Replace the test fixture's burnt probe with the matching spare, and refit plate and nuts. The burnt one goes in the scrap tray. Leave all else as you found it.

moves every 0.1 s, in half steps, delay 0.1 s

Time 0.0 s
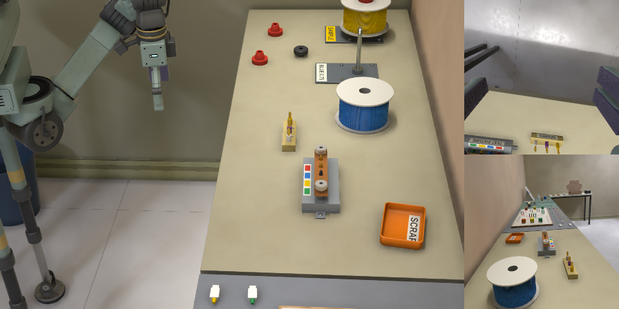C536 R447714605500600500492500600120e420696680

hold
R500494500
R500480500e500482500
R500464500e500464500
R500454498e500454500
R500454500e500454500
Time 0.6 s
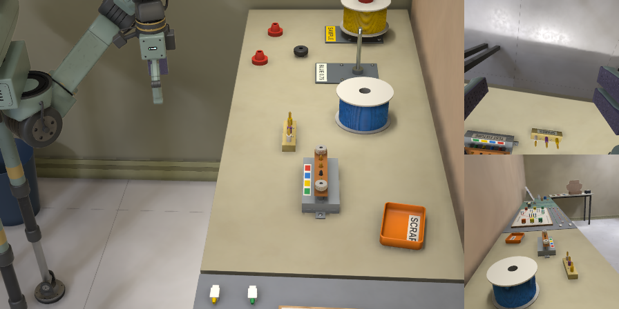C536 R447707605500600500492500600120e420690679

R500460500e500458502
R500476500e501470504
hold
hold
hold
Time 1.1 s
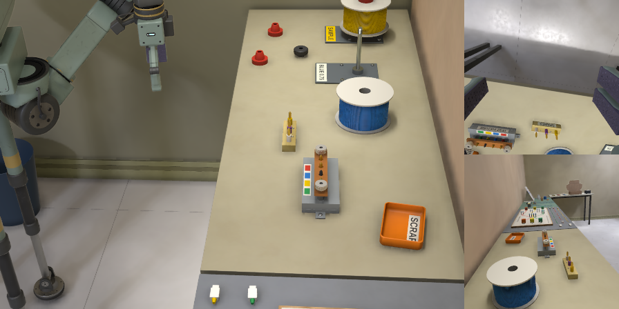C536 R447701605500600500492500600120e420683680

hold
hold
B502499499
B509496497
R500500500 B519491495
B530485492
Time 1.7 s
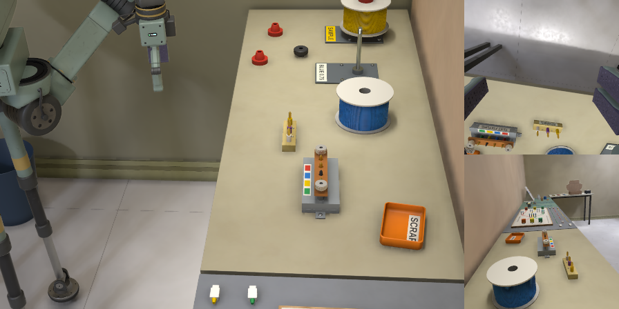C536 R451701603500600500493500600120e424683678

B539480488
B547476486
B554473484
B558471483
B559470482
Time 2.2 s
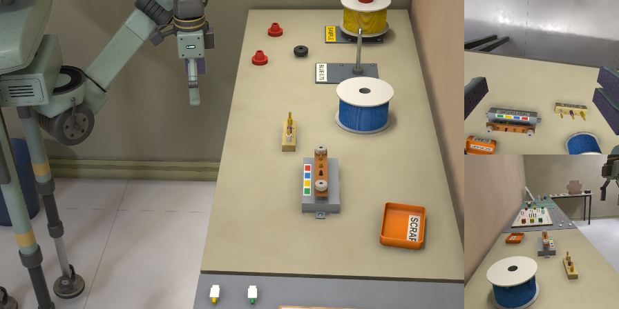C536 R476701584500600500498500600120e453683660

B559470482
B557471483
B554473484
B549476486
B542479488
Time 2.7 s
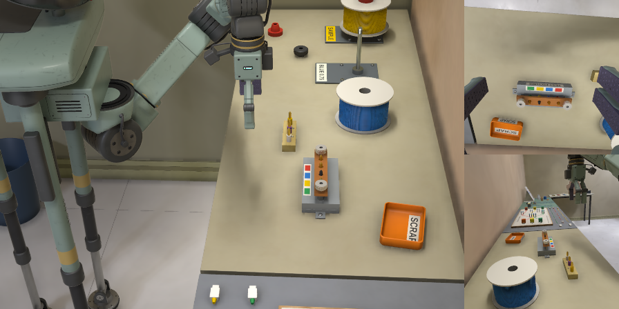C536 R503701561500600500504500600120e485683638

B532484490
B523488493
B512494496
hold
hold
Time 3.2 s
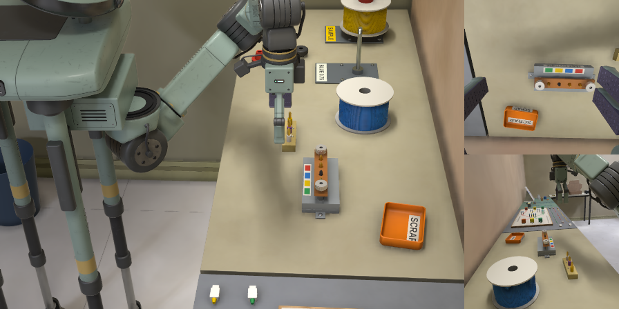C536 R512701552500600500507500600120e496683630

hold
hold
hold
R512510514500496500460
R526520532500492500460
R542532550500488500460
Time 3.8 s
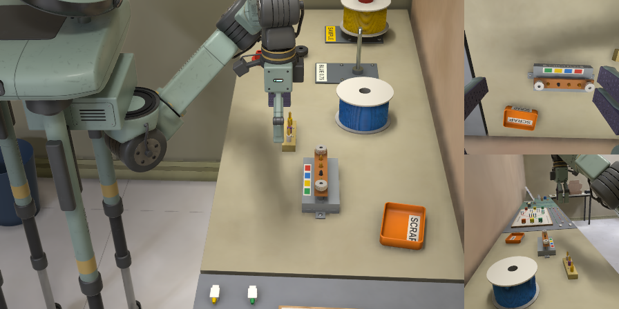C536 R514702554500600500505500600118e496685632

R551540561500488500460
R560546573500488500460
R562548576500490500460
R558546571500490500460e489536546
R553542565502490499460e486526538
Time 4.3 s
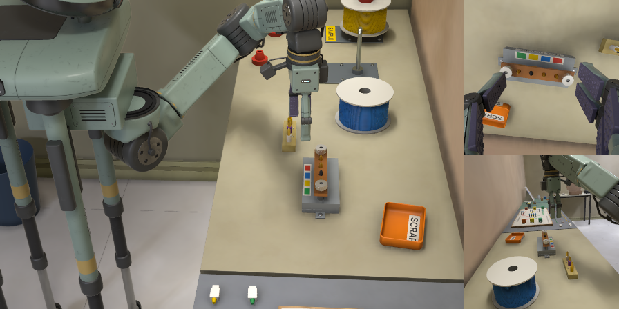C536 R528714572500600499494501600076e495696645

R543532552502490499462e480508530
R531524539502490499500e474492521
R518512523e479488513
hold
R502500499499498498500
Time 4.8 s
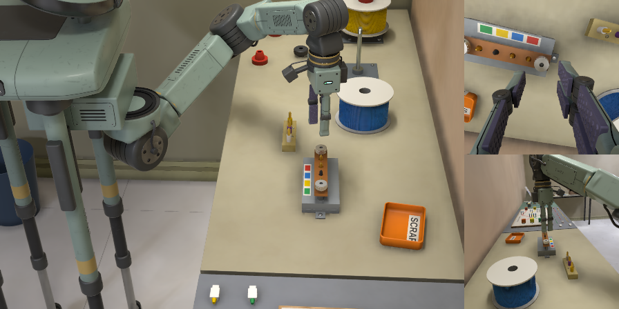C536 R537720582500600500487500599033e490696650

hold
R500500500500500500500
hold
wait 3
R500516500500486500500
R497532499500470500500
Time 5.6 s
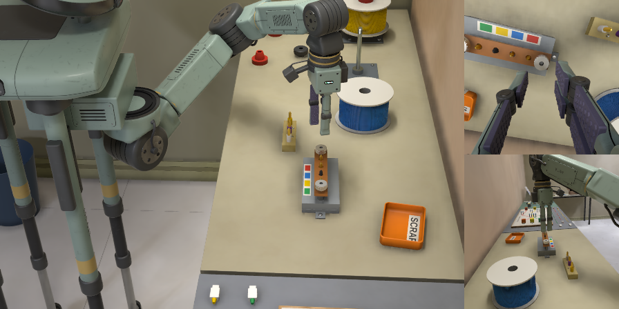C536 R537721582500600500486500599034e490696651

R497542499500464500500
R500544500500464500500
R500540500500464500500
R500530500500466500500
R500520500500480500500
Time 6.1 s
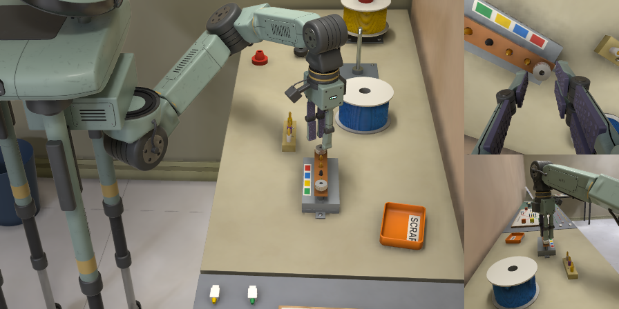C536 R537731582500600500455500589034e488697653

R500516500
hold
hold
hold
hold
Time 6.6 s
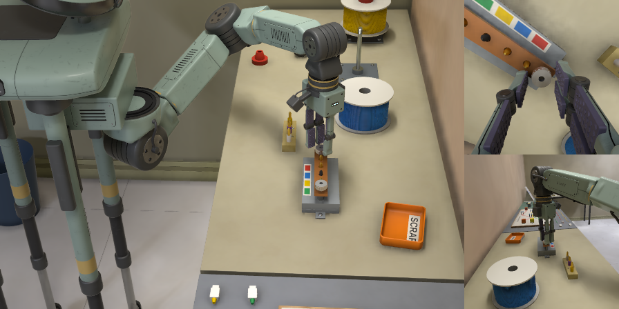C536 R537734582500600500450500586033e488698654

R500500500498498501500
hold
R500500500500500500500
hold
hold
R500500500500500500482
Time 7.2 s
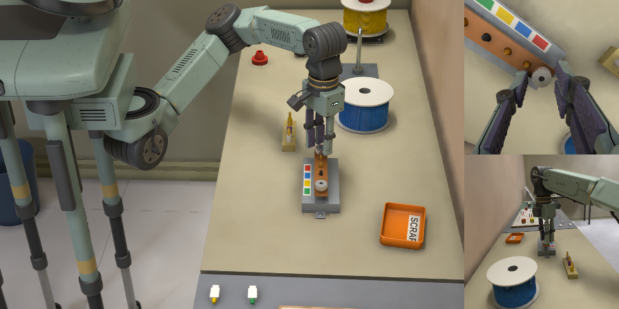C536 R537734582500600500449500586034e488698654

hold
hold
hold
hold
hold
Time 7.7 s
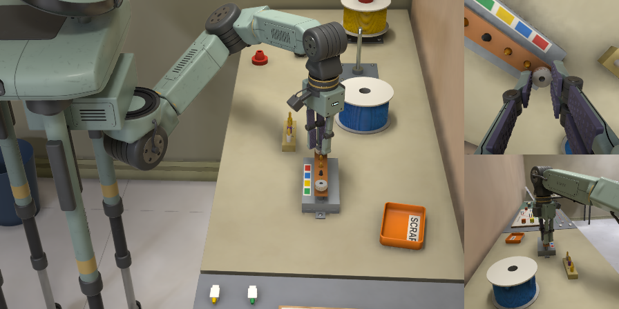C536 R537734582500600500449500586022e488698654

hold
R500500500500500500490
hold
hold
R500500500500494500500
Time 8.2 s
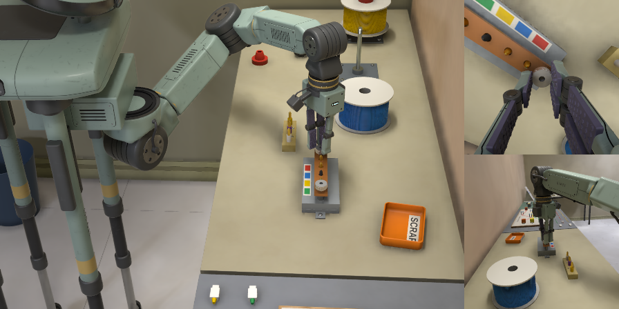C536 R537734582500600500449500586022e488698654

R500500500500482500500
R500500500500474500500
R500500500500468500500
R500500500500466500500
R500500500500462500500e497496499
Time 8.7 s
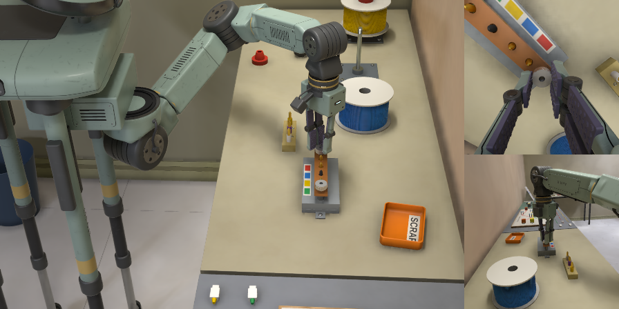C536 R537734582500600500431500572022e486695654

R500500500500456500500e503504501
R500500500500452500500
R500500500500442500500e500500500
R500500500500428500500e500502500
R500500500500416500500e504506500
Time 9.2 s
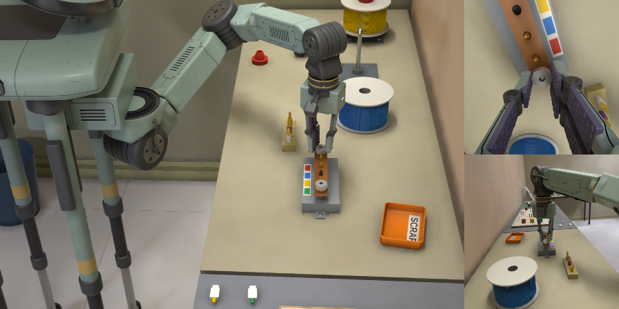C536 R537734582500600500405500530022e486695654

R500500500500408500500e497496499
R500500500500424500510
R500500500500462500507
hold
hold
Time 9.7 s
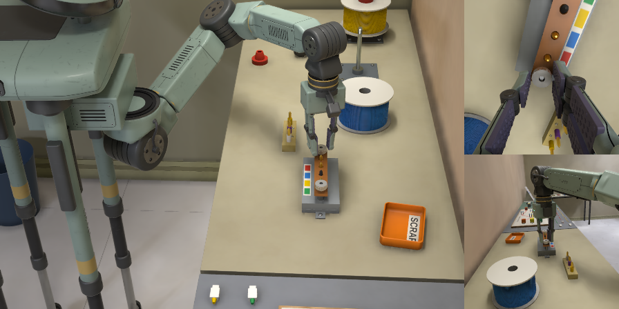C536 R537734582500600500402500479029e485693653

R500500500500526500500
R500500500500568500500
R500502500500600500500
R500500500500612500500
R499500498500612500500e523534499
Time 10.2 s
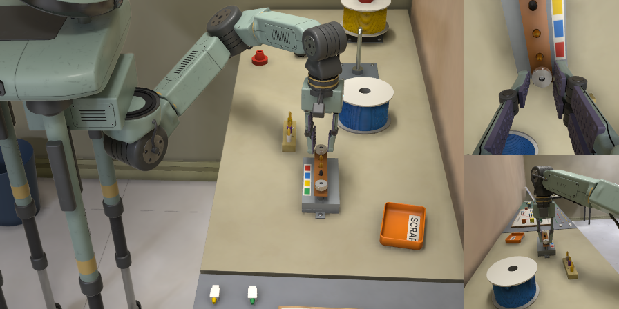C536 R537734582500600499409500541029e490702654

R500500500500614500500e512514497
R500500500502590499487
R500500500502544499500
R499500498500484500500
R500500500500430500500
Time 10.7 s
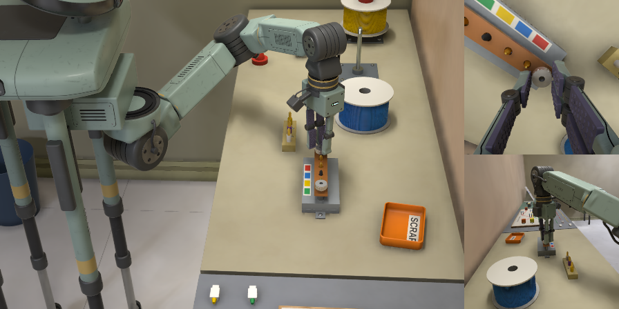C536 R537734582500600500443500582023e492704654

R500500500500400500500
R500500500500390500500e467448498
R500500500500388500500e472458496
R500500500500388500490e488482498
R500500500500412500510e500500500
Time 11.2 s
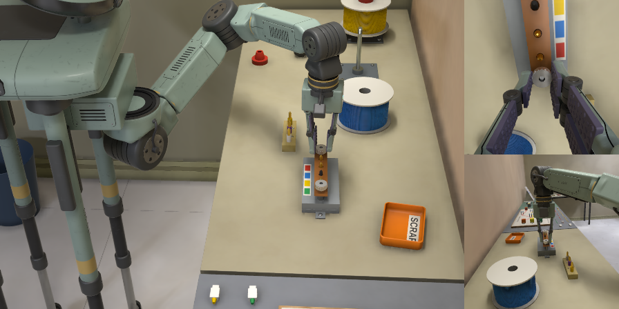C536 R537734582500600500400500498022e486695653

R500500500500458500507
hold
R500500500
R500500500500524500500
R500500500500568500500
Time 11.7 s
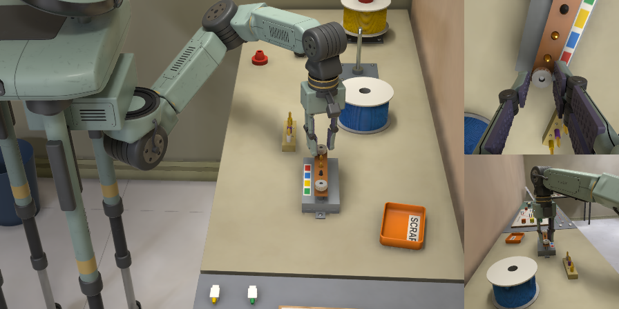C536 R537734582500600500401500486029e486696654

R500500500500600500500
R500500500500614500500
R500500500500614500500e514522498
R500502500500614500500e502502499
R500500500500588500487e493486499
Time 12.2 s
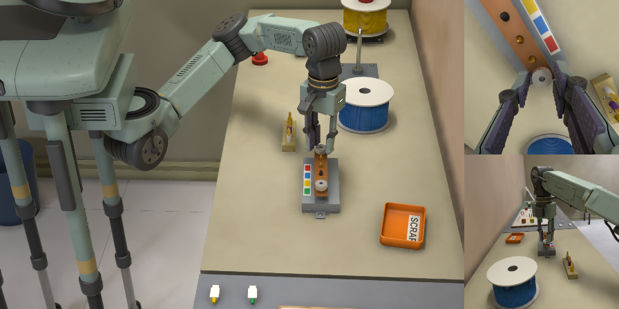C536 R536734582500600500434500575029e491704654

R500500500500542500500
R500500500500486500500
R500500500500432500500
R500500500500398500500
R500500500500388500500e481468497
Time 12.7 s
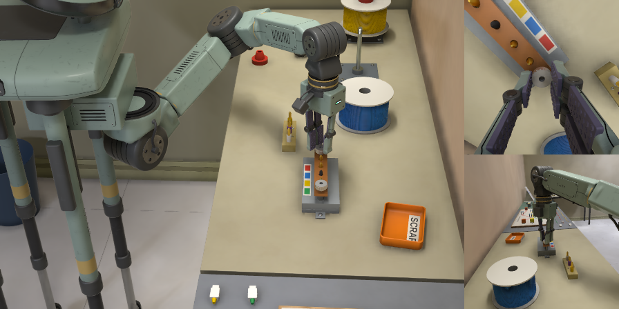C536 R537734582500600500418500557022e487697654

R500500500500388500490e488480496
R500500500500388500500e497494499
R500500500500412500510
R499500498500456500507
hold
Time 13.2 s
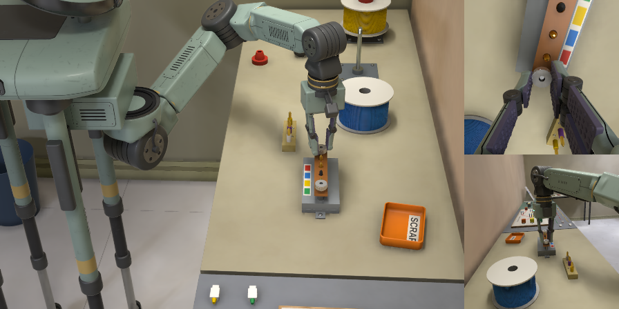C536 R537734582501600500402501479027e485694653

R500500500
R501500502500526500500
R500500500500570500500
R500500500500602500500
R500500500500612500500
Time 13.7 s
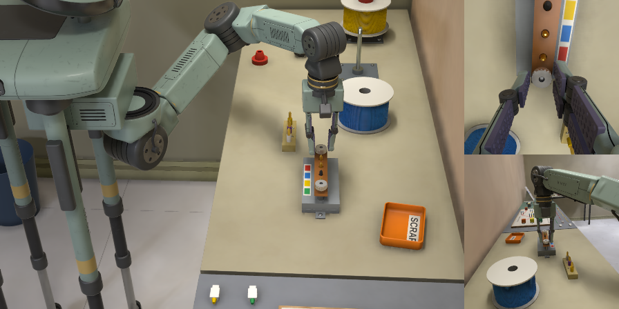C536 R536734582500600500403500522029e489700654

R500500500500612500500e519530499
R500502500501614502500e510514498
R500500500500586500487e503500497
R502500499500544500500
R500500500502486499500
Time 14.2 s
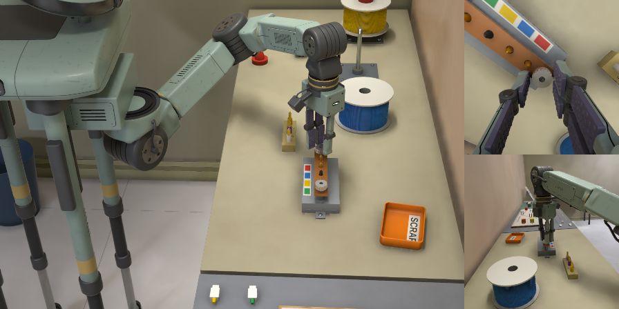C536 R537734582500600500448500586025e491704654

R500500500500432500500
R500500500500398500500
R500500500500386500500
R500500500500386500500e481470497
R500500500500386500490e493488499
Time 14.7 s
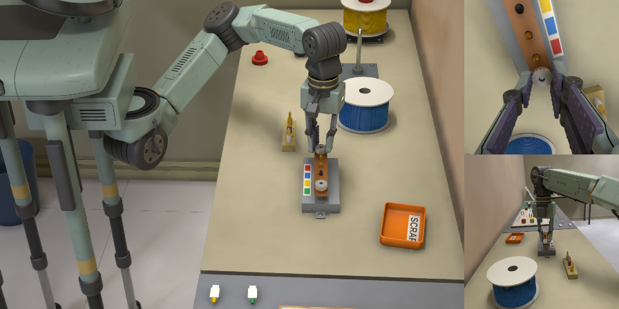C536 R537734582500600500402500519022e486695654

R500500500500412500510e504506500
R500500500500456500507
hold
hold
R500500500
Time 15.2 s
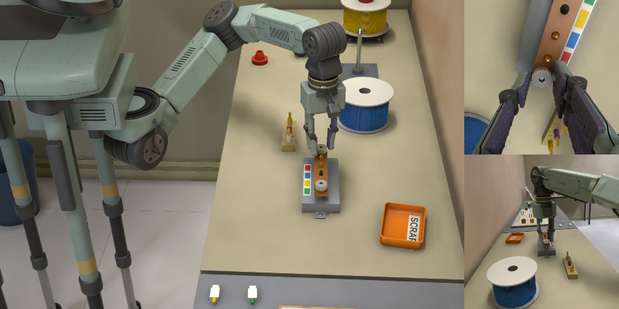C536 R537734582500600500402500479029e486696654

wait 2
R500498500500546500500
R500496500500590500500
R500498500500608500500
R499500498500608500500e514522498
R500502500500608500500e504506498
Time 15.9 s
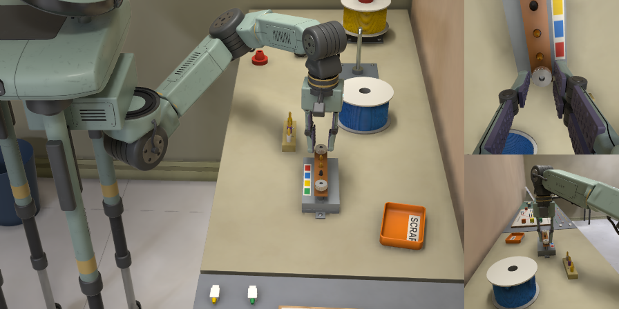C536 R536733582500600500408500539029e491703654

R500500500500602500500e497494499
R500500500500564500500
R500500500500524500500
hold
hold
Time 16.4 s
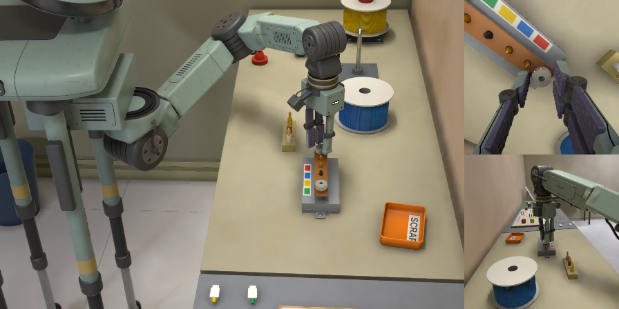C536 R537734582500600500446500584029e491703654

R500500500500498500487
R500500500500490500500
R500500500500454500500
R500500500500414500500
R500500500500394500500
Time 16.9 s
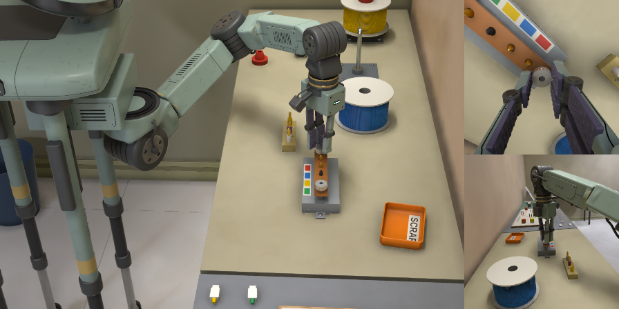C536 R537734582500600500429500570023e489699654

R500500500500390500500e481468497
R500500500500392500490e490482498
R500500500500392500500e497494497
R500500500501390502500e501500497
R500500500501390502500e499496498
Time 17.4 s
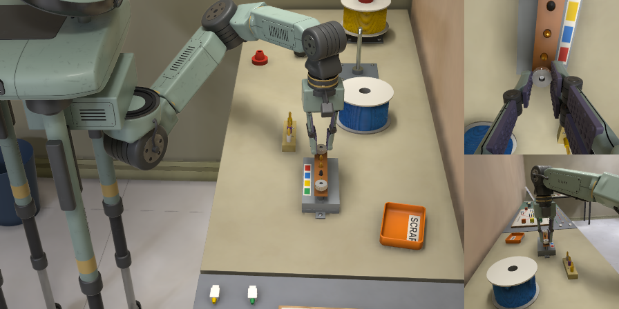C536 R537734582500600500403500477022e486695653

R500500500500392500500e502500499
R500500500500390500500e499498498
R500500500500392500500e500500500
R500500500500390500500e504506500
R500500500500388500500e503502501
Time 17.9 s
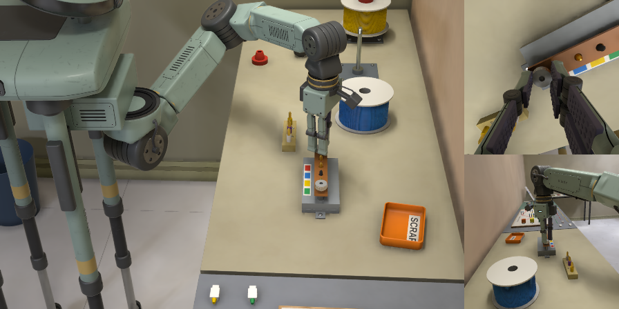C536 R536733582500600500465500406022e486695653

R500500500500390500500e500500500
R500500500500392500500e500502500
R500500500500392500500e497496499
R500500500500392500500e500500500
R502500499500390500500e498496501
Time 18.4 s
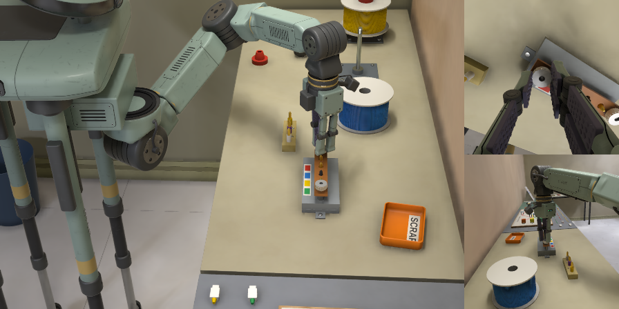C536 R536733582500600500561500420022e486695653

R502500499500392500500e500498500
R502500499500388500500e500500500
R500500500500390500500e496494500
R500500500500398500510
R500500500500436500507
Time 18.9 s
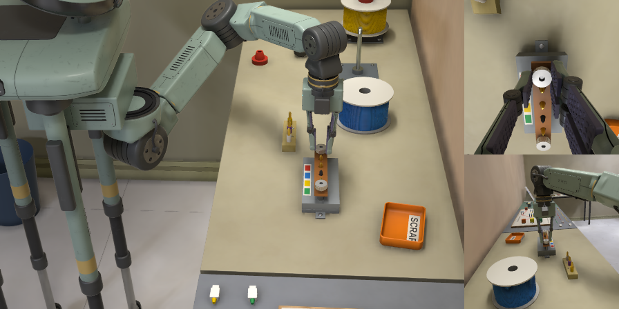C536 R536733582500600500600500507022e484692653

R500500500500474500500
hold
R500500500500508500500
R500500500500546500500e517526504
R500500500500588500500
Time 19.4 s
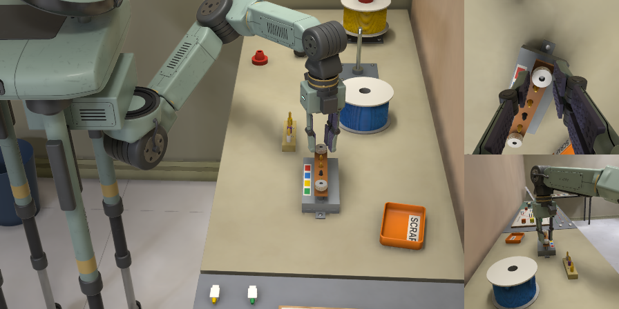C536 R536733582500600500598500521029e484692653

R502500499500610500500
R500500500500614500500e534552503
R500500500500614500500
R500500500500614500500e513520499
R500500500500612500500e497496499
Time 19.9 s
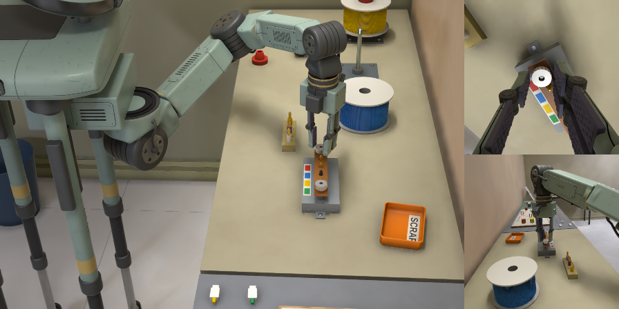C536 R536733582500600500570500429029e491703654

R500500500500612500500e500500500
R500500500500614500500e500498500
R500500500500614500500e500500500
R500500500500614500500e498500501
R502502499500612500500e498498501
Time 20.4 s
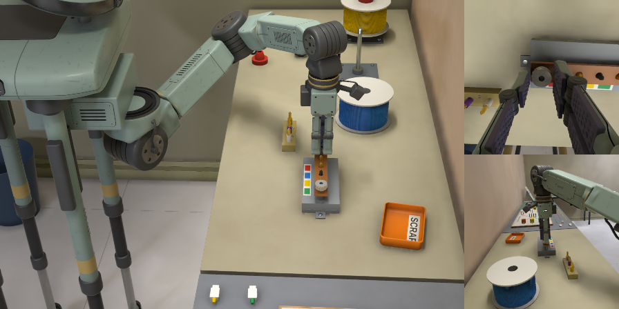C536 R536733582500600500475500403029e491703654

R500500500500612500500e501502502
R500500500500614500500e498498501
R500500500500614500500e500502500
R500498500500614500500e498500501
R500500500500616500500e498498501
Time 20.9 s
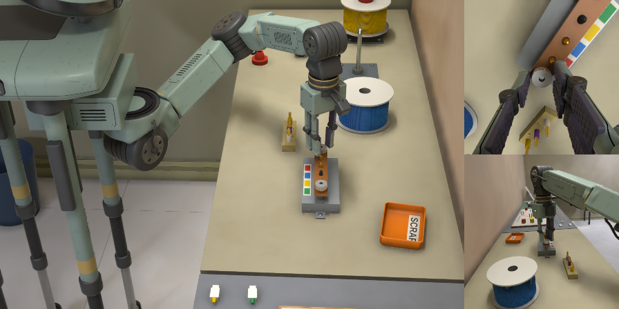C536 R536733582500600500404500472029e491703654

R500500500500614500500e501502502
R500500500500612500500e498498501
R500500500500612500500e500500500
R500500500500614500500e500500500
R500500500500614500500e500498500
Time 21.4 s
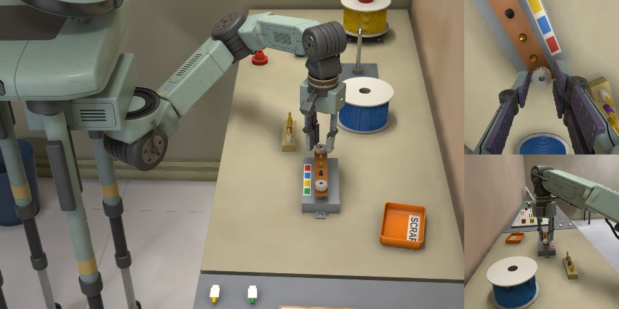C536 R536733582500600500427500569029e491703654

R500500500500614500500e502502499
R500500500500608500500e497496499
R500500500500566500500e494490500
R500500500500526500500
hold
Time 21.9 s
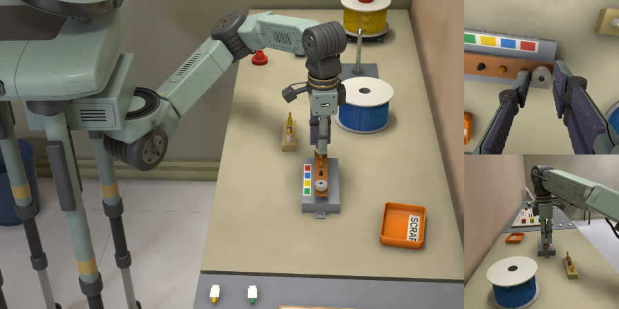C536 R536733582500600500501500600029e490702654

hold
R500500500500498500487
R500500500500488500500
R500500500500450500500
R500498500500412500500
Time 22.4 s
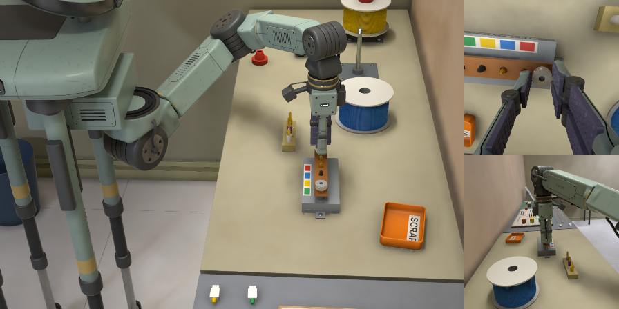C536 R537733582500600500494500600023e489700654

R500498500500394500500
R500498500500388500500e483474496
R500498500500388500490e495492498
R500498500500386500500e500498500
R500498500500386500500e502500499
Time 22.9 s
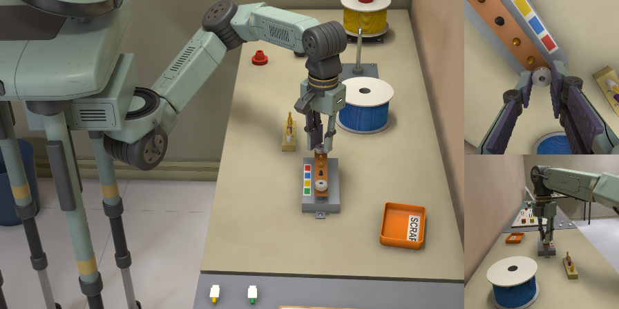C536 R537733582500600500413500550022e486695653

R500498500500388500500e502502499
R500498500500386500500e497496499
R499498498500386500500e499498498
R499498498500386500500e503504501
R499500498500386500500e500498500
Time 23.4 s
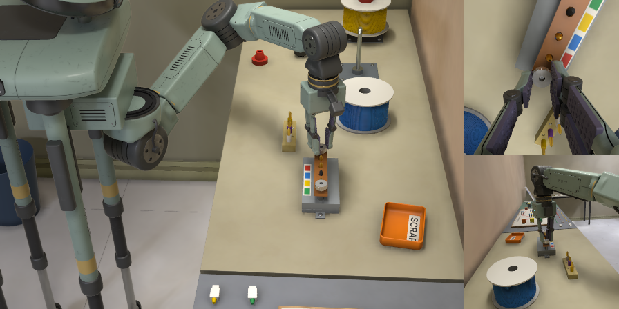C536 R537733582500600500413500451022e486695653

R499500498500388500500e500498500
R499500498500388500500e503506501
R499498498500386500500e500500500
R499498498500386500500e500500500
R500500500500388500500e497494499
